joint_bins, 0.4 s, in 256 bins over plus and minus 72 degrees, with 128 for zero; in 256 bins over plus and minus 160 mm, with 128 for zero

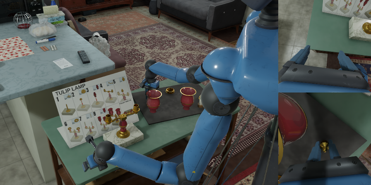R joints 12 43 41 0 -84 71, 653 -331 758, 1 -1 -100, 99 11 1, 28. L joints 25 5 106 27 -88 133, 533 327 819, 51 -27 -82, -45 -89 2, 94. Torso joints 618. Base. Camera -124 999 1783, 46 -71 -54, -84 -55 0

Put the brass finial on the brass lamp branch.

128 128 131 128 125 128 0 128 128 128 128 128 128 255 128 128 128 128
